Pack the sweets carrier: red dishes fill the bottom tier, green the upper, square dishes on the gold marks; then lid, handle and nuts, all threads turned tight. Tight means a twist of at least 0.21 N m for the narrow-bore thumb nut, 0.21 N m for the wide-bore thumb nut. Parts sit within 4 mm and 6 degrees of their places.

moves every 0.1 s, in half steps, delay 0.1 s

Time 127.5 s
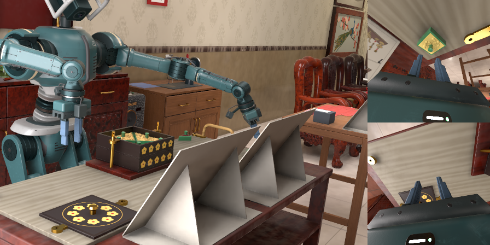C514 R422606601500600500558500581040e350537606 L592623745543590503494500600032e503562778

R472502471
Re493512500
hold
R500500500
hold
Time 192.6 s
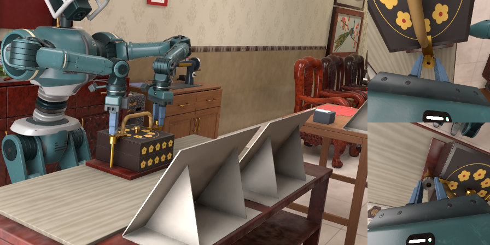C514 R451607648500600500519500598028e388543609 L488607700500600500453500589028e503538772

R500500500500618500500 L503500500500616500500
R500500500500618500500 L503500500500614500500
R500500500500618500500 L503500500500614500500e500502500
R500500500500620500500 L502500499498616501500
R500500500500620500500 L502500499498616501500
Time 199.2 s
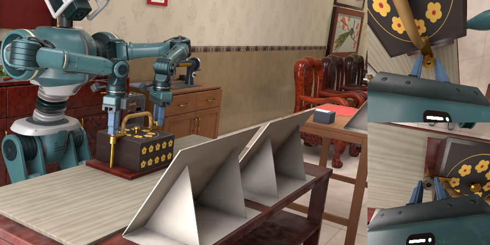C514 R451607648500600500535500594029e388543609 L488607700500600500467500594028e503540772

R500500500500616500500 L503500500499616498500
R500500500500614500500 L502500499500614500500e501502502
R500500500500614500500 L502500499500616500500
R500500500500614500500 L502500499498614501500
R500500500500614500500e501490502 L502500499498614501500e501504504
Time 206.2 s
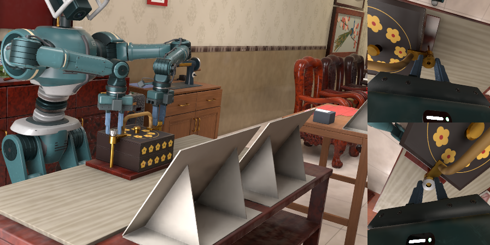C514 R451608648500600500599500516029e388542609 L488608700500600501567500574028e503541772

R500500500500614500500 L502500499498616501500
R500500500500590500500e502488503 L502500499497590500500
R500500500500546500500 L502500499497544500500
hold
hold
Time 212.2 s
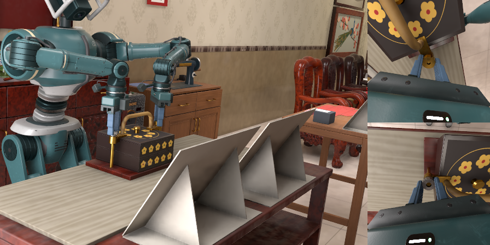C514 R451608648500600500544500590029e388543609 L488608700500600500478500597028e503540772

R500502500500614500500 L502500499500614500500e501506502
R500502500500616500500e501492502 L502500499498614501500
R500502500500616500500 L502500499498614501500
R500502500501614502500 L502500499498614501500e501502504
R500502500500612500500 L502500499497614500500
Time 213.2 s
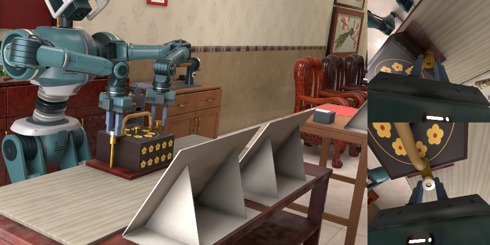C514 R451608648500600500579500438029e388541609 L488608700500600500600500501028e503543773

hold
R500500500500500500510 L502500499500500500510
R500500500500500500507 L502500499500500500508
L500500500
L498500501500498500500
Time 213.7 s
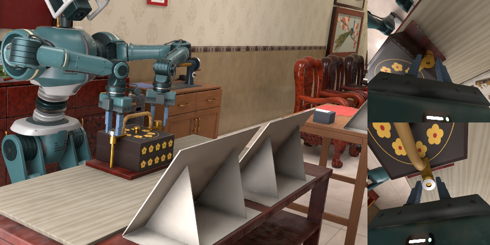C514 R451608648500600500579500438036e388541609 L489608700500600500600500500036e503543773

R500500500500494500500 L498500501500490500500
R500500500500460500500e500496500 L500500500500452500500e499492498
R500500500500424500500 L500500500500410500500
R500500500500408500500 L500500500500388500500
R500500500500406500500 L500502500500386500500e499494498
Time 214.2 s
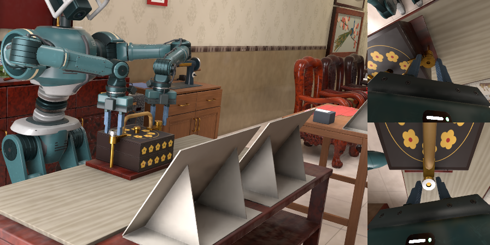C514 R451608648500600500596500471036e388541609 L489608700500600500590500544036e503542773

R502500499500402500500 L500500500502384499500
R500500500500402500500 L500500500503384500500
R500500500500404500500e500498500 L500500500500384500500e498490497
R500500500500404500500 L500500500500382500500
R500500500500404500500 L500498500500384500500
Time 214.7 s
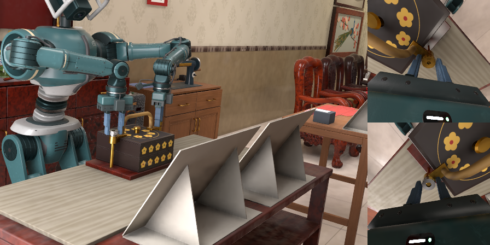C514 R451608648500600500578500563036e388542609 L489608700500600500494500600036e503540772

R500500500500402500500 L500500500500384500500e499494498
R500500500500404500500 L500500500502384499500
R500500500500404500500 L500500500503384500500
R500500500500404500500 L500500500500384500500e498490501
R502500499500404500500e500498500 L500500500500386500500
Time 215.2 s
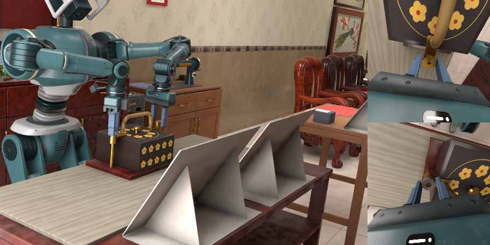C514 R451608648500600500508500600036e388544609 L489608700500600500414500551036e503539772

R500500500500404500500 L498500501500386500500
R500500500500404500500 L500500500500384500500
R500500500500406500500 L500500500500384500500e497490495
R500500500502406499500 L500500500501386502500
R498500501502402499500e497498500 L500500500503384500500
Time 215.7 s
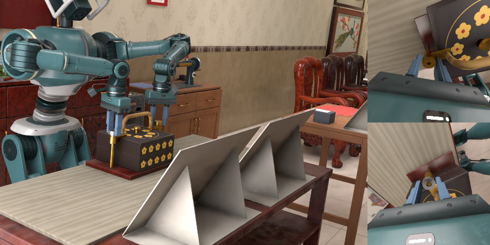C514 R451608648500600500428500569036e388544609 L489608700500600500414500450036e502536772

R500500500500402500500 L500500500502384499500
R500500500500404500500 L500500500500384500500e497486500
R500502500500412500464 L500500500500392500464
R500500500500444500500 L500500500500432500500
R500500500500480500500 L500500500500476500500
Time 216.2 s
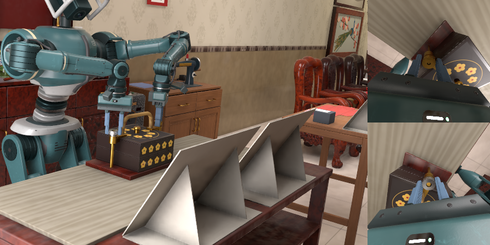C514 R451608648500600500400500492030e388545609 L489608700500600500497500400032e502533771

hold
R500500500500506500500 L500500500500508500500
R500500500500544500500 L500500500500544500500
R500500500500582500500 L500500500500584500500e501506502
R500500500500600500500 L500500500500604500500
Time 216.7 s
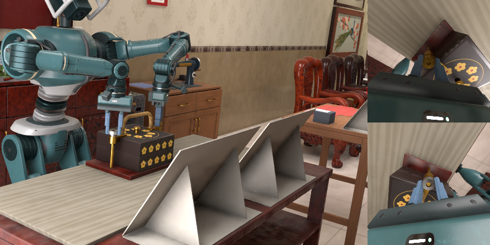C514 R451608648500600500401500510029e388545609 L488608700500600500479500402028e502534771

R500500500500604500500e501490502 L500500500500606500500
R500500500500606500500 L500500500498610501500
R500500500500604500500 L500500500498608501500e502506503
R500500500500606500500 L500500500498608501500
R500500500500606500500 L500500500498608501500
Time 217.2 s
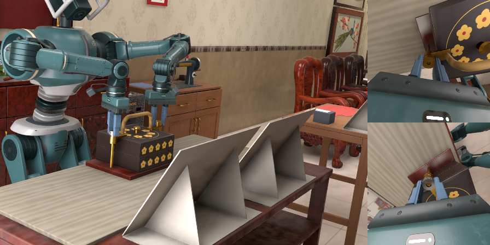C514 R451608648500600500460500592029e388543609 L488608700500600500403500474028e502537771

R500500500501604502500 L500500500498608501500e501504504
R500500500501602502500 L500500500498606501500
R500500500500604500500 L501500502500606503500
R500500500500606500500 L501500502500608503500
R500500500500604500500e501492502 L501500502498608501500e500504500
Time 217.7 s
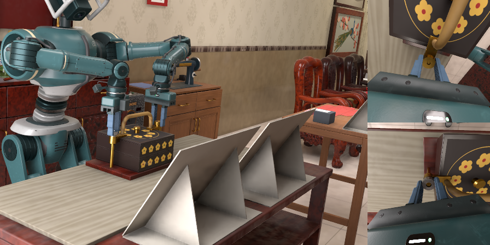C514 R451608648500600500545500589029e388543609 L488608700500600500419500559028e503538772

R500500500500604500500 L501500502500608500500
R500500500500606500500 L501500502500608500500
R500500500500606500500 L503500500500608500500e501506502
R500500500500604500500 L502500499498608501500
R500500500500598500500 L502500499498602501500
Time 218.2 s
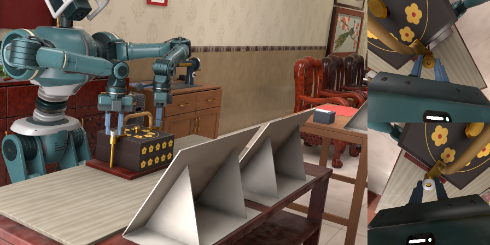C514 R451609648500600500600500504029e388542609 L488608700500600500516500599028e503540772

R500500500500562500500 L502500499500564500500
hold
hold
L500500500500504500500
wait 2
R500500500500522500500
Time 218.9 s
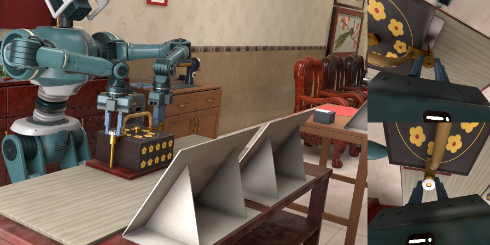C514 R451609648500600500597500478030e388542609 L488608700500600500542500591028e503541772

R500500500500538500500e501492502
R500500500500530500500
hold
hold
R500500500500522500500
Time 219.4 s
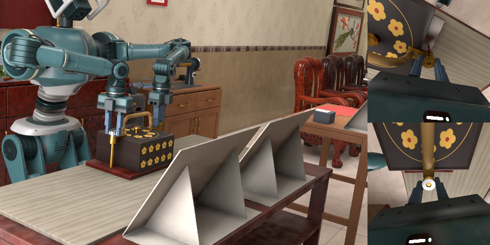C514 R451609648500600500592500461030e388541609 L488608700500600500542500591028e503541772

R500500500500538500500
R500500500500528500500
hold
hold
R500500500500502500510
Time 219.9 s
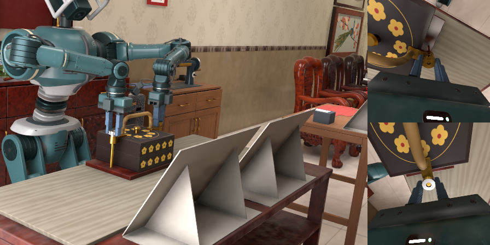C514 R451609648500600500584500445030e388541609 L488608700500600500542500591028e503541772

R500500500500502500506
hold
hold
R500500500500492500500
R500500500500456500500
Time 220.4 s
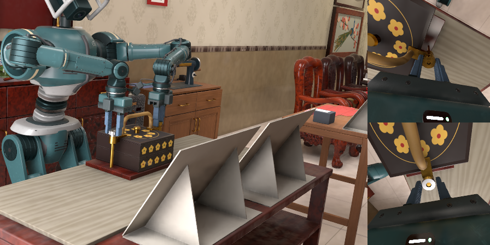C514 R451609648500600500584500445036e388541609 L488608700500600500542500591028e503541772

R500500500500418500500
R500500500500398500500
R500500500500402500464e500500500
R500500500500438500500
R500500500500476500500
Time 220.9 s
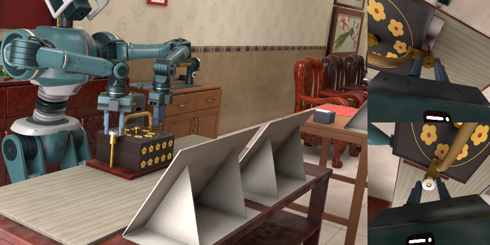C514 R451609648500600500600500510033e388542609 L488608700500600500542500591028e503541772

R500500500
R500500500500502500500
R500500500500518500500
R500500500500534500500
R500500500500528500500
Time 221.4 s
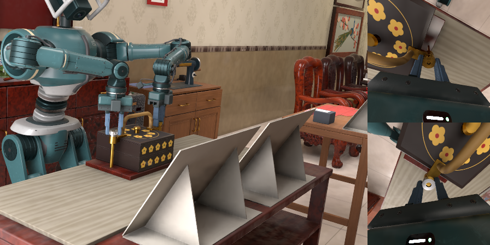C514 R451609648500600500599500515030e388542609 L488608700500600500543500591028e503541772

hold
hold
R500500500500520500500
R500500500500536500500
R500500500500526500500
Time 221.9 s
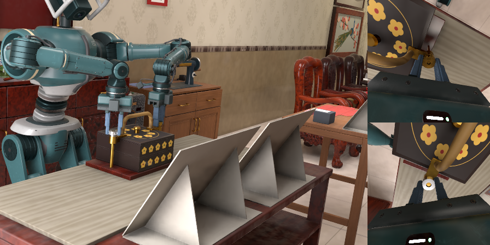C514 R451609648500600500600500497028e388542609 L488608700500600500543500590028e503541772

hold
R500500500500506500500
hold
hold
R500500500500504500510 L500500500500502500510
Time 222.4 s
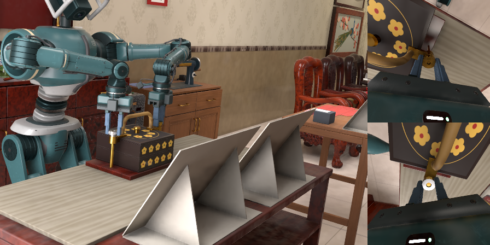C514 R451609648500600500599500486029e388542609 L488608700500600500543500590028e503541772

hold
hold
hold
R500496500500500500500 L500498500
R500482500 L500484500
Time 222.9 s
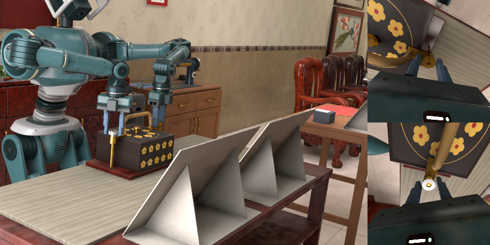C514 R451609648500600500599500485039e388542609 L488608700500600500543500590038e503541772

R500464500 L501464502e497480507
R496444498 L502442506e495470511
R489430491 L504430512e494464519
R468438476 L511438536
R445454460 L520454564
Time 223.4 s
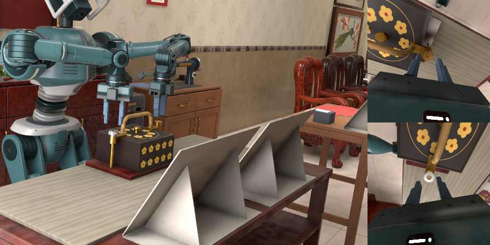C514 R450597647500600500599500485039e386537609 L489597701500600500543500590038e502536774

R431466450 L527466581
R431472450e416494488 L525472582
R445480460 L520480564
R463486472 L514486544
R483494485 L508494521
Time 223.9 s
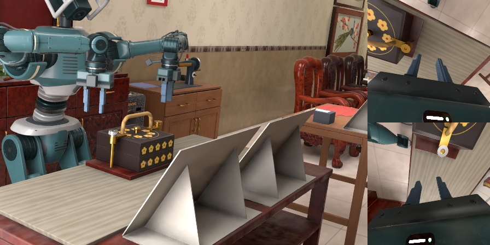C514 R434588636501600500599499485039e366535605 L494588720500600500543500590038e500535795

R494498495
hold
hold
hold
L500500500
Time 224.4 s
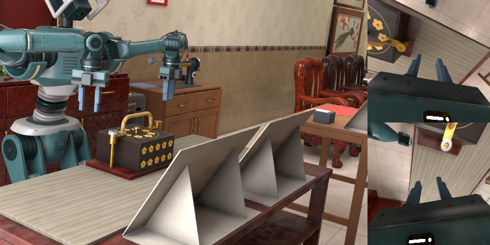C514 R432587634500600500599500485039e363536605 L495587723500600500543500590038e499535797

hold
hold
hold
hold
hold
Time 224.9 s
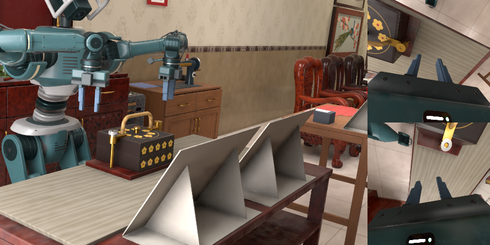C514 R432587634500600500599500485039e363536605 L495587723500600500543500590038e499535797

done
